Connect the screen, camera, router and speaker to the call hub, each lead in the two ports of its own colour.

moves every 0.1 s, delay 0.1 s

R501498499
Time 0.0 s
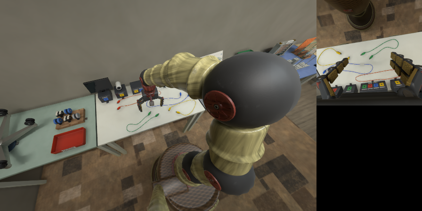C558 R487664351500600500402500479132e531535276

B502501500
B508503500
R501499500 B517505500
B525508500
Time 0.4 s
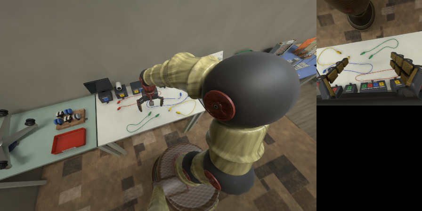C557 R487663351500600501402500479132e531536276

B531510500
B536511500
B539512500
B541513500
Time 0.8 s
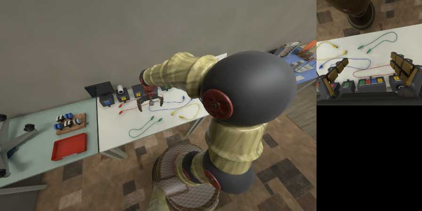C557 R487664351500600500402500479132e532536275

B540513500
B537512500
B532510500
B527508500
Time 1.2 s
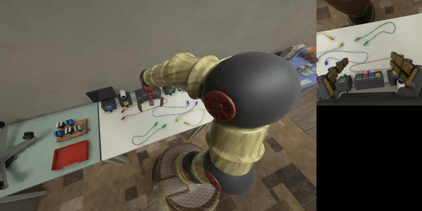C558 R487664350500600500402500479132e533535273

B519506500
B511504500
hold
hold
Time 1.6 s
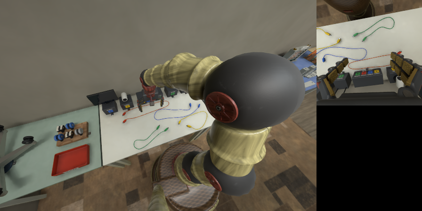C558 R488663349500600500402500479132e533535274

hold
hold
hold
hold
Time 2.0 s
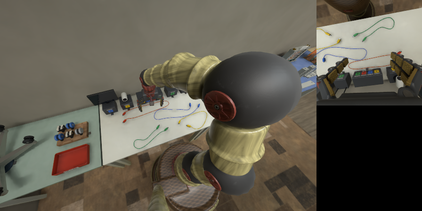C557 R487663351500600500402500479132e531535276

hold
hold
hold
R501501499
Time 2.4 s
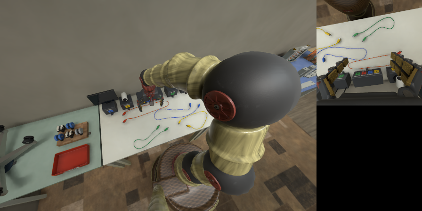C558 R487663350500600500402500479132e531535276

R501506500e498508504
R501512500e498516503
R502518499e499521502
R502521499e498522503
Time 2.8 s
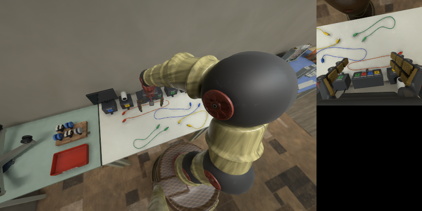C558 R487664351500600500402500479132e531535276

R501524499e497522505
R501522499e497522504
R501521499e498522503
R502519499e499522502
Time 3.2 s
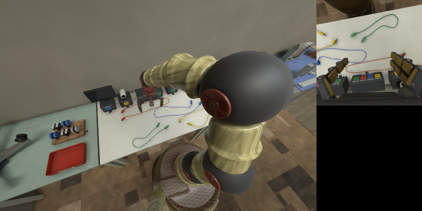C558 R487665351500600500402500479132e531535277

R502519499e499522502
R501520499e498522503
R501519499e498521503
R501517499e499520502
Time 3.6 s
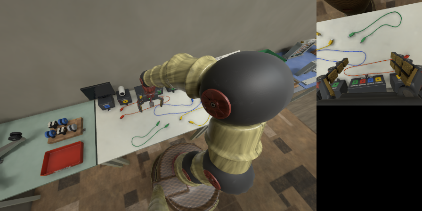C558 R487666351500600500402500479132e531535277

R501517499e499520502
R501519499e498521503
R501519499e498521503
R501518499e499521502
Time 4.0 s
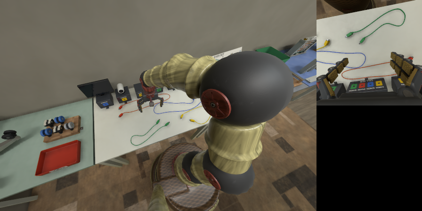C558 R487666351500600500402500479132e531535277

R502518499e499521502
R502518499e499521502
R501518499e498521503
R501518500e498520503
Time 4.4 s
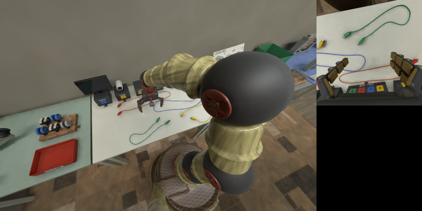C558 R487665351500600500402500479132e531535277

R501515500e499519501
R501509499e501517499
R501503499e500510499
hold
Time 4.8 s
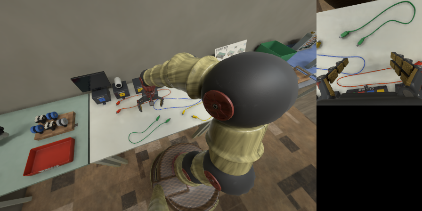C558 R487664350500600500402500479132e531535276

hold
hold
hold
R502501497500503498460
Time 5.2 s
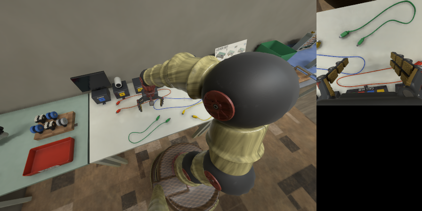C558 R487664351500600500402500479132e531536276

R502502494501507495460
R502503493502512491460
R501504493501517487500
R501505493500521483500
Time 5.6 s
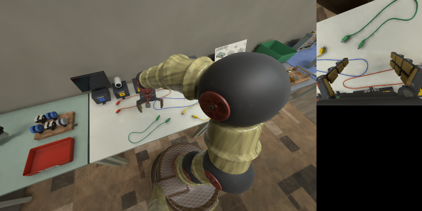C557 R487665349510600501401510493132e529536277

R501506493499524481460
R502507494497526481460
R503508495495526481460
R504508497494523484460
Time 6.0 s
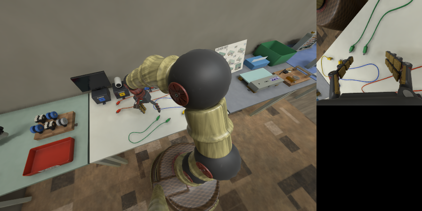C557 R488668346535593489411537527102e518540287

R504507498494520487460
R505506497496514491460
R505507496497508495460
R505506496499504498460
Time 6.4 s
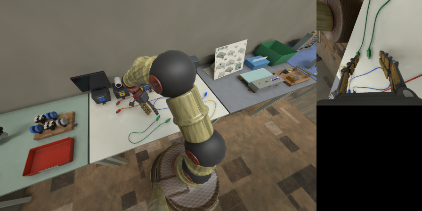C558 R489672345546584471429554544065e509548299

R504504498
hold
hold
hold
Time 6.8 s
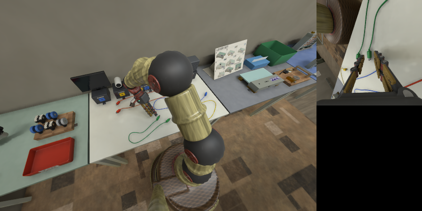C558 R490674344546583470430555546031e508550301

hold
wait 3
R502497498
hold
hold
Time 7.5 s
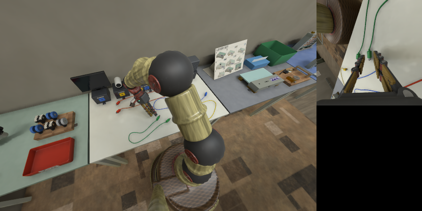C558 R490674344546583470430555546030e508549301

hold
hold
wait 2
R503502498500500500489
R505507497
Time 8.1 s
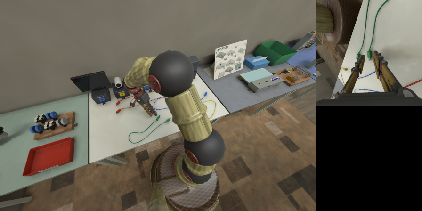C558 R490674344546583470430555546030e508549301

R506509496
R506510495
R507510495
R506510495
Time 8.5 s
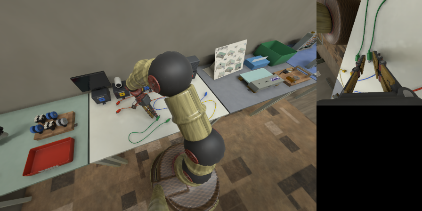C558 R492679342547583470430556545022e508550302

R505510497
R503510498
R502507498
R502502498
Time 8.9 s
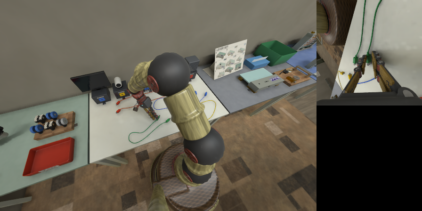C558 R494683342547583470430556546019e507552303

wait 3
R502501499
hold
R504500498
R507500496
R509500495
